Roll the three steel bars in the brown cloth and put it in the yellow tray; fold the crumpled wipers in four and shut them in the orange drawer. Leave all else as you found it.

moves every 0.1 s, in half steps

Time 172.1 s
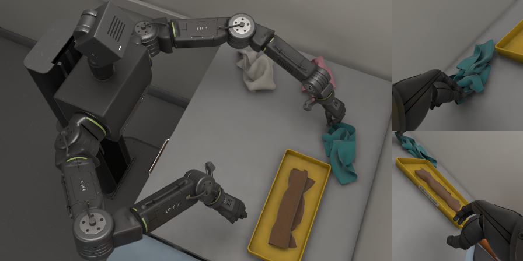C562 R525801343500600500595500468032t512517605i520561606m505562605r491533555l482533550e440739310 L615817428500600500411500545000t514457604i522461605m505458605r492465548l482466543e534760482

hold
hold
L494492501
L492486502
L486476503
L482468504
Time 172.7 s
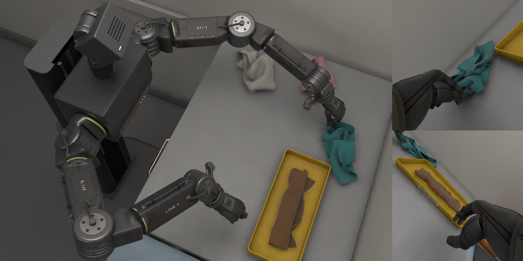C562 R525801343500600500595500468032t512517605i520561606m505562605r491533555l482533550e440739310 L614816428500600500411500545000t514457604i522461605m505458605r492464547l482465543e534759483

L479462505
L479460505
L477460505
L479458507
L479458505
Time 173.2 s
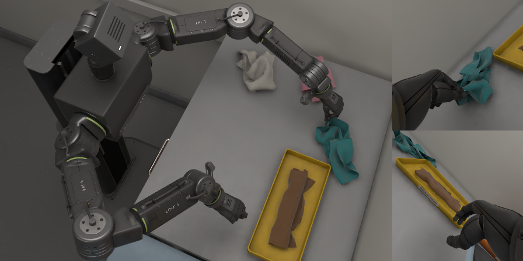C562 R525801343500600500595500468032t512517605i520561606m505562605r491533555l482533550e440739310 L611808429500600500411500545000t515456603i522460605m505460605r492464547l482465543e533755488

L479460507
L480466504
L484474503
L490482502
hold
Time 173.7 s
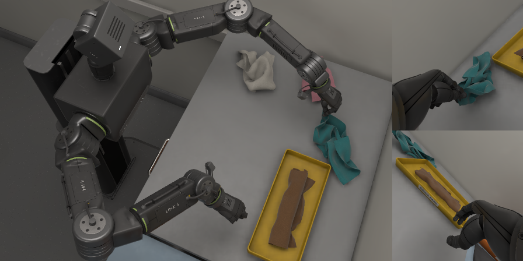C562 R525801343500600500595500468032t512517605i520561606m505562605r491533555l482533550e440739310 L608802429500600500411500545000t515456603i522460605m505460605r492464547l482465543e532752492

hold
hold
hold
L494490501500500498500
L492478500497500495500
L487462499496500491500e493482516
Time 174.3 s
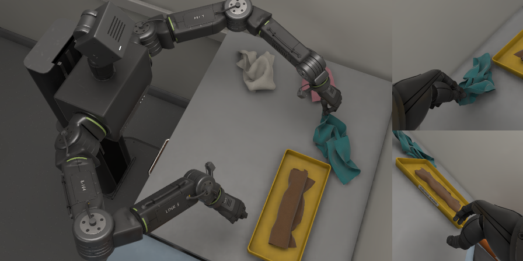C562 R525801343500600500595500468032t512517605i520561606m505562605r491533555l482533550e440739310 L607800429501600499411501545000t515456603i522460605m505460605r492464547l482465543e532751492

L485450497494500489500e492476518
L484442500493500487500e489472523
L483438498493500487500
L481438498493500487500
L479440498493500487500
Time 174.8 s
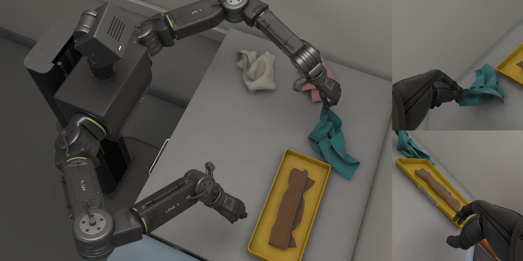C562 R525801343500600500595500468032t512517605i520561606m505562605r491533555l482533550e440739310 L605789429510599495411511545000t515456603i522460605m505460605r492464547l482465543e529746497

L475442497493502487500
L469444497493504487500
L458448495493508485500
L447452493491510486500
L439456493491512486500
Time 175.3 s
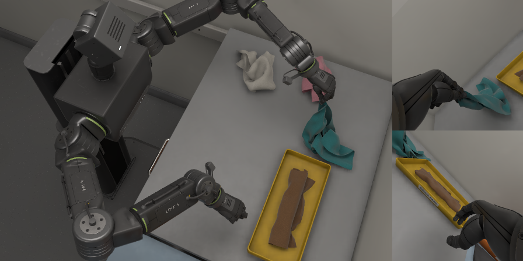C562 R525801343500600500595500468032t512517605i520561606m505562605r491533555l482533550e440739310 L598779428519598489415522547000t515456603i522460605m505460605r492464547l482465543e526743504

L435458492491512488500e477490542
L433460492491514488500
L433462492491514488500
L430462491491514488500
L433460492491514488500
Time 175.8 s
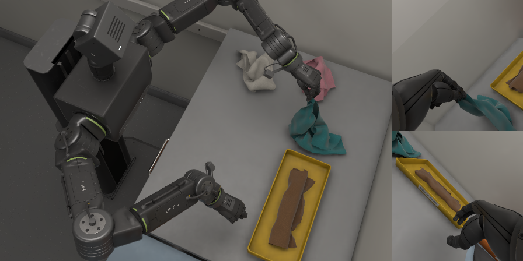C562 R525801343500600500595500468032t512517605i520561606m505562605r491533555l482533550e440739310 L587772426526595482421532552000t515456603i522460605m505460605r492464547l482465543e521742513

L431460493491514488500
L433462492491514488500
L441468493491512488500
L454474494
L471484496497506495500
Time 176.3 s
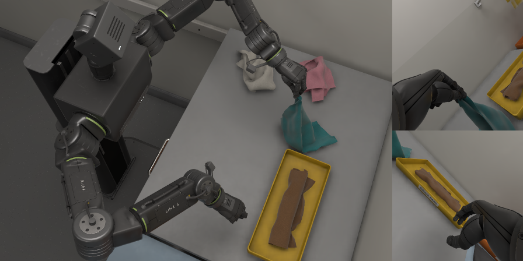C562 R525801343500600500595500468032t512517605i520561606m505562605r491533555l482533550e440739310 L575766424532591475428541556000t515456603i522460605m505461605r492464547l482465543e518743519

hold
hold
hold
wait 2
R498496500e502494502 L498496500
R498490500e503484503 L498488500e500484498
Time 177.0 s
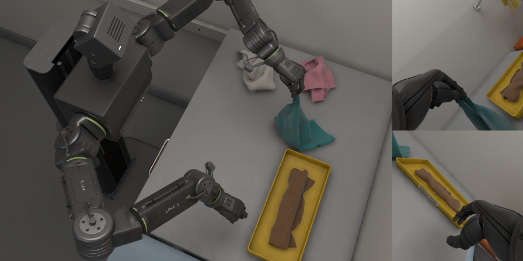C562 R525801343500600500595500468032t512517605i520561606m505562605r491533555l482533550e440739310 L574765424533591474430542557000t515456603i522460605m505461605r492464547l482465543e517743520

R498476500e503470503 L498474500e500470498
R498458500e502458502 L496458501e500458498
R496442501e500448502 L496442501e502448498
R496436501e500444500 L496436501e502444498
R498434498e500442500 L498434500e502440498
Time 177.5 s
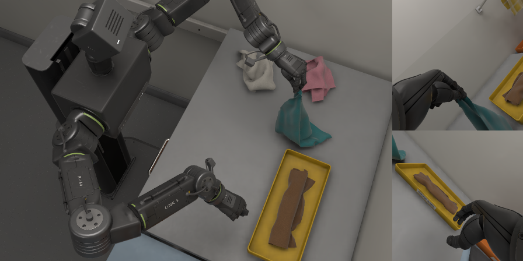C562 R525794343500600500595500468032t512517605i520561606m505562605r491533555l482533550e440731311 L574758424533591474430542557000t515456603i522460605m505461605r492464547l482465543e517736520

R498438498e502442502 L498438500e502440498
R498440500e502442502 L498440500e502442498
R498442500e502444502 L498442500e502444498
R498444500e502446502 L498442500e502446498
R498448500e504450501 L498446500e502448498
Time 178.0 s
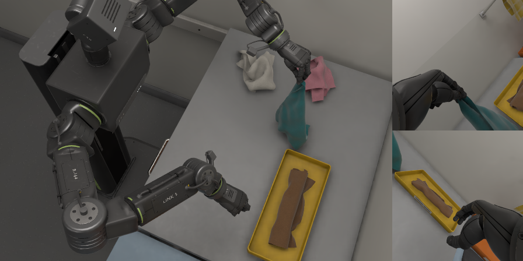C562 R525781343500600500595500468032t512517605i520561606m505562605r491533555l482533550e440719311 L574745424533591474430542557000t515456603i522460605m505461605r492464547l482465543e517724520

R498448500e504450501 L496446499e502448498
R498448500e504450499 L496448499e502448498
R498446500e504446499 L496446501e502446498
R496450501e504446499 L498450500e502444500
R496460501e506452501 L498460500e502452500
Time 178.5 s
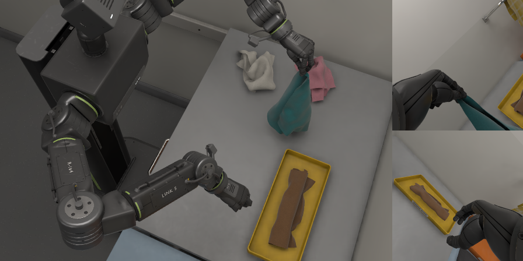C562 R525771343500600500595500468032t512517605i520561606m505562605r491533555l482533550e440709311 L574735424533591474430542557000t515456603i522460605m505461605r492464547l482465543e517714520

hold
hold
hold
L498496500
R498496500
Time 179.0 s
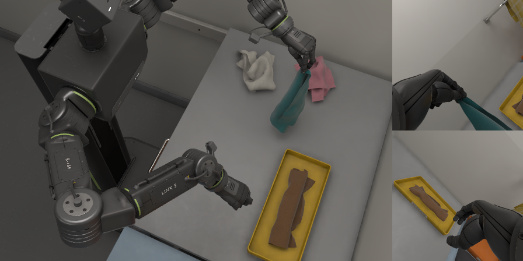C562 R525769343500600500595500468032t512517605i520561606m505562605r491533555l482533550e440705311 L574732424533591474430542557000t515456603i522460605m505461605r492464547l482465543e517710520

hold
hold
hold
hold
B492500500
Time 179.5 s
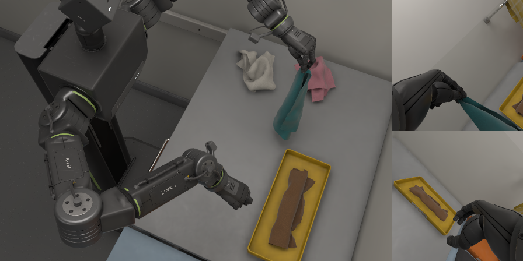C562 R525768343500600500595500468032t512517605i520561606m505562605r491533555l482533550e440705311 L574732424533591474430542557000t515456603i522460605m505461605r492464547l482465543e517710520

B478500499
B462500499
B450500498
B444500498
B444500498
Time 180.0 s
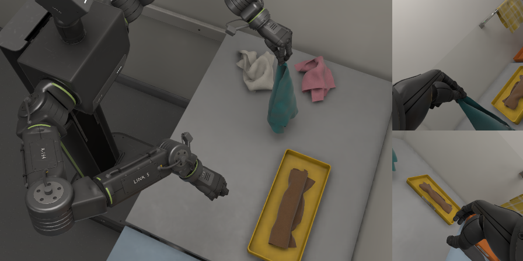C562 R506768351501600500595499467032t512517605i520561606m505562605r491533555l482533550e421705318 L555732432533591473430542557000t515456603i522460605m505461605r492464547l482465543e499710528

B451499499
B464499499
B482500500
hold
hold
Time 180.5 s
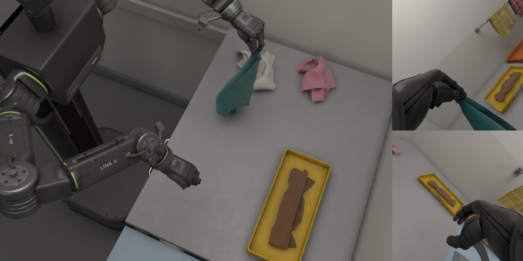C562 R492768357501600500594499467032t512517605i520561606m505562605r491533555l482533550e408705325 L541732437533591473430542558000t515456603i522460605m505461605r492464547l482465543e486710533

hold
hold
hold
hold
hold
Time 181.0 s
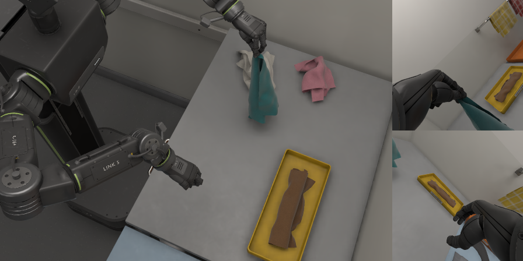C562 R492768356501600500594499467032t512517605i520561606m505562605r491533555l482533550e408705325 L542732437533591473430542558000t515456603i522460605m505461605r492464547l482465543e486710534

hold
hold
hold
hold
hold
